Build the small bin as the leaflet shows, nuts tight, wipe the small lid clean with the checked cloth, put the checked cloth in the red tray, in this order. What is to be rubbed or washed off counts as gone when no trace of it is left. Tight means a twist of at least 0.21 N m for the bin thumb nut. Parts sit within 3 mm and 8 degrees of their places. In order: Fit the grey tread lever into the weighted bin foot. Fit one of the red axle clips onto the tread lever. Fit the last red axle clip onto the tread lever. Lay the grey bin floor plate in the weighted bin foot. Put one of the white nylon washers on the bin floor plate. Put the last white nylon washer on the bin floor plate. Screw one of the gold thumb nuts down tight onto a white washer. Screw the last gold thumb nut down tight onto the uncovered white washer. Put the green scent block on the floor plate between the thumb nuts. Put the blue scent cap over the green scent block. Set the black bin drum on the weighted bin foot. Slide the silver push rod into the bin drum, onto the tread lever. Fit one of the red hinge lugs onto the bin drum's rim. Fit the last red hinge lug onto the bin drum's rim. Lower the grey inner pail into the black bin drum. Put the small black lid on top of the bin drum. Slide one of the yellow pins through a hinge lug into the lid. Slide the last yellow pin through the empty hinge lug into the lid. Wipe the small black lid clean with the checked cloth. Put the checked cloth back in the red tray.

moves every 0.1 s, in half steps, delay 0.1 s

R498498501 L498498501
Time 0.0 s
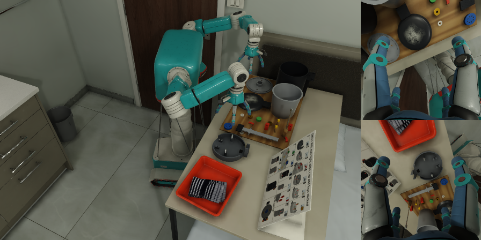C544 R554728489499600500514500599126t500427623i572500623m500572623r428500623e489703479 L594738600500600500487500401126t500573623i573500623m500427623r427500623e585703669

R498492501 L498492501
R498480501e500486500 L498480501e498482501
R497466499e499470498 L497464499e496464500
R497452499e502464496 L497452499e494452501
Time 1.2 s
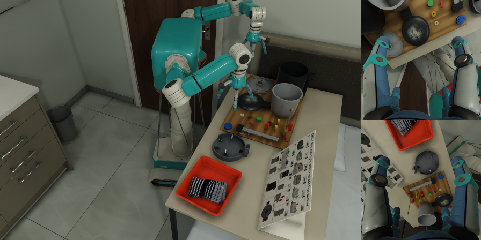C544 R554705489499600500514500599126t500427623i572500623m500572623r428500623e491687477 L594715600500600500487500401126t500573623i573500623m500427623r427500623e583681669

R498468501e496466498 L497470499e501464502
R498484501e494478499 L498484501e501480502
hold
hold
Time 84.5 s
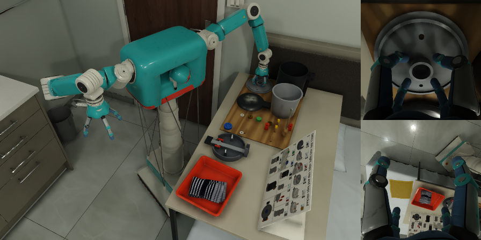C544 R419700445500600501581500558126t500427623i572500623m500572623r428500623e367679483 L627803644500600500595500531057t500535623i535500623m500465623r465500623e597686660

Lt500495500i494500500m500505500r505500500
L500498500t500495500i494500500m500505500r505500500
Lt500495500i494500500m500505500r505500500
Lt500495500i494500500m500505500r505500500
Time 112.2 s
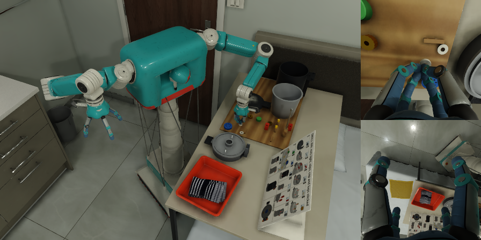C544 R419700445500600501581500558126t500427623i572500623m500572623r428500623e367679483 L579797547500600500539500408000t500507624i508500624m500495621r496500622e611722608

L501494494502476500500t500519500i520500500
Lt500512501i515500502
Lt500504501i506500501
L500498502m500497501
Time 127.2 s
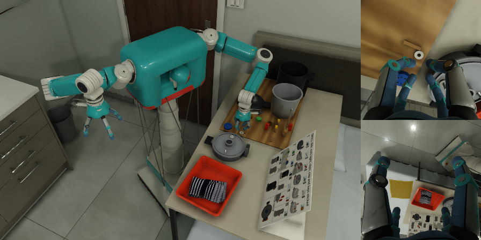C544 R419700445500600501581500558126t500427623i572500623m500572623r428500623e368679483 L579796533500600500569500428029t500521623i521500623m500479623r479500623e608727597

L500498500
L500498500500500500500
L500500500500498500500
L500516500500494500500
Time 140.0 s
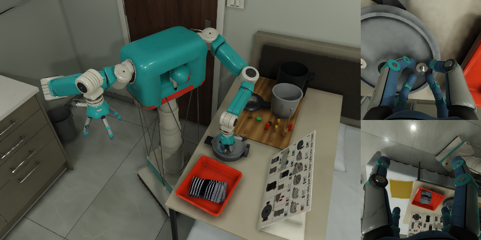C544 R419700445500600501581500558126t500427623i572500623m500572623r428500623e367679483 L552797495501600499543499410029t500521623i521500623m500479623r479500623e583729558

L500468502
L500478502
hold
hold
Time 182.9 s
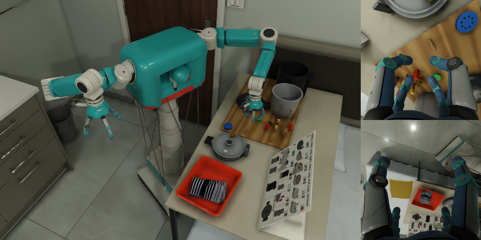C544 R419700445500600501581500558126t500427623i572500623m500572623r428500623e368680483 L595777535506600492401507514044t500529623i528500623m500472623r471500623e613698601

L568482536491406507500e503484556
L566488534489406507500e501486550
L561494532489406507500
L557500531489404509500
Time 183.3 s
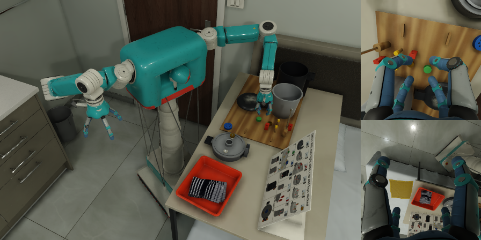C544 R419700445500600501581500558126t500427623i572500623m500572623r428500623e367679483 L609774542508599488416500446044t500529623i528500623m500472623r471500623e614694614

L551512529489406509500
L547522526487406509500
L538538520487406511500
L530556517487408511500e501520506
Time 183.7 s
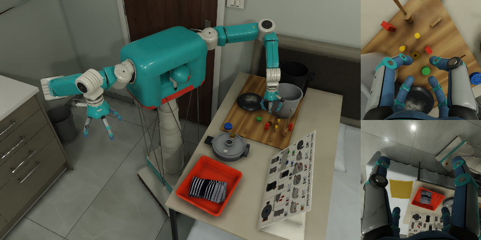C544 R419700445500600501581500558126t500427623i572500623m500572623r428500623e367679483 L620778548510598485472488405044t500529623i528500623m500472623r471500623e613696621

Re500500500 L519570510489418511500
L509572505489434509500
L502550504492462505500
L500518504498486502500
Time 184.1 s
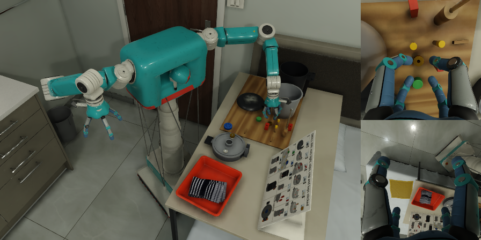C544 R419700445500600501581500558126t500427623i572500623m500572623r428500623e367679483 L624793550511598483527481406044t500529623i528500623m500472623r471500623e614702621

hold
hold
hold
hold
L498514500
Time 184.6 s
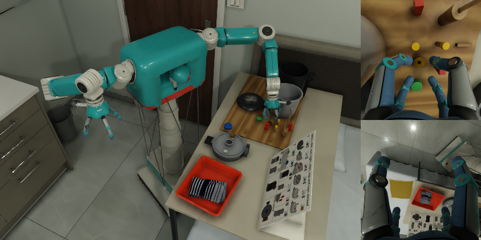C544 R419700445500600501581500558126t500427623i572500623m500572623r428500623e367679483 L624794550511598483530480407044t500529623i528500623m500472623r471500623e614703620

L496532500498500498500
L498540502
L498536502
L498530502
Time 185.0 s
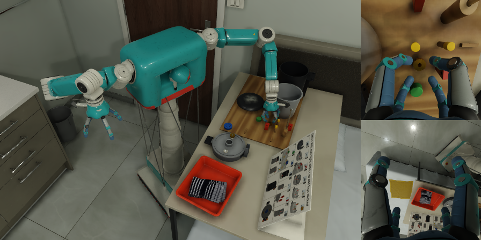C544 R419700445500600501581500558126t500427623i572500623m500572623r428500623e367679483 L624799550512598482530480407044t500529623i528500623m500472623r471500623e614707619

L498522502
L500510500
hold
hold
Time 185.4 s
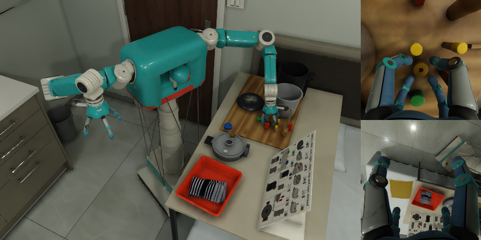C544 R419700445500600501581500558126t500427623i572500623m500572623r428500623e367679483 L624805550512598482530479407044t500529623i528500623m500472623r471500623e614710618

Lt500495500i495500500m500505500r504500500
Lt500494500
Lt500494500i495500500m500506500r504500500
Lt500494500i494500500m500506500r504500500
Lt500494500i495500500m500506500r504500500
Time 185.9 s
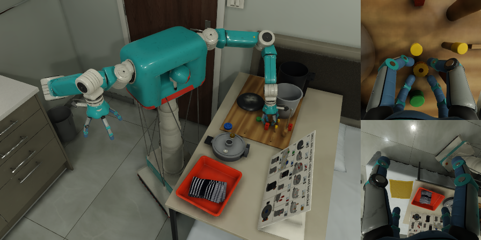C544 R419700445500600501581500558126t500427623i572500623m500572623r428500623e367679483 L624805550512598482530479407034t500523623i524500623m500476623r475500623e614710618

Lt500494500i494500500m500506500r504500501
Lt500494500i494500500m500506500r504500501
Lt500500499i497500500m500504500r505500500
Li500500499m500501499r506500499
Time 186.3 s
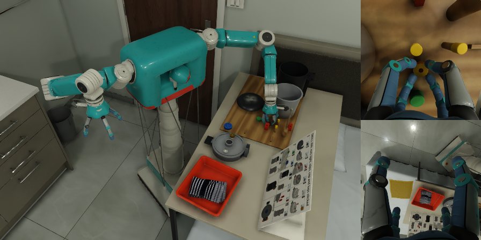C544 R419700445500600501581500558126t500427623i572500623m500572623r428500623e367679483 L624805550512598482530479407024t500518624i519500624m500481624r478500624e614710618

Li500500499r507500500
Lt500495498i493500497m500507497r505500498
Lt500489496i484500493m500516493r512500493
Lt500487494i480500490m500520490r517500490
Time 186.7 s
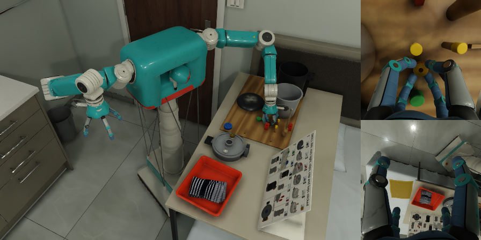C544 R419700445500600501581500558126t500427623i572500623m500572623r428500623e367679483 L624805550512598482530479407024t500519623i520500624m500481624r482500624e614710618

Lt500490495i481500491r516500491
Lt500492496m500518491
hold
Lt500490495i480500490m500520490r518500491
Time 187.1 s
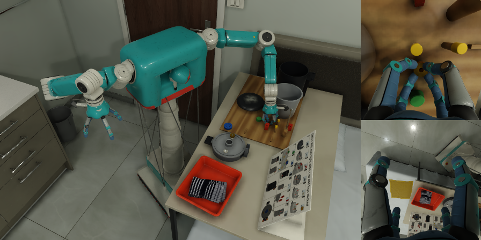C544 R419700445500600501581500558126t500427623i572500623m500572623r428500623e367679483 L624804550512598482530479407017t500514621i518500623m500484623r483500623e614710618

L500494500
L500466500500496500500t500489494i478500489m500522488r520500489
L496434498500490502500t500487493m500524486r521500488
L489408491502478504500t500491496i487500493m500517491r514500493
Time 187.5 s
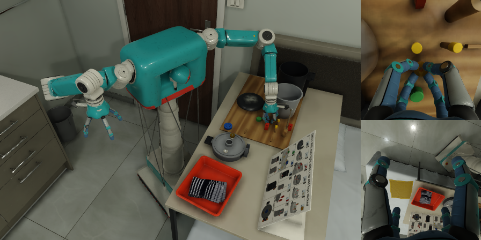C544 R419700445500600501581500558126t500427623i572500623m500572623r428500623e367679483 L624800550512598483532479408016t500514622i515500623m500484623r484500622e614708619

L474402482502464504500
L454414464502454504500t500491495i485500492m500518490r514500493
L435436450505448506500i486500493m499518491r513500494
L422460439505448506500t500490494i484500491m499520489r515500492
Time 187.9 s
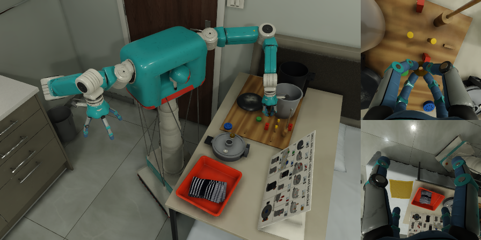C544 R419700445500600501581500558126t500427623i572500623m500572623r428500623e367679483 L616782545513598488557482420016t500514622i515500623m500484623r484500622e614700618

L417478436502452504500t500488493i482500490m499522488r517500491e496504416
L413492434502454502500t500487492i480500488m499524486r519500489
L413498434502456500500m499524486
L413504434502458500500t500489493i483500490m499521488r516500492
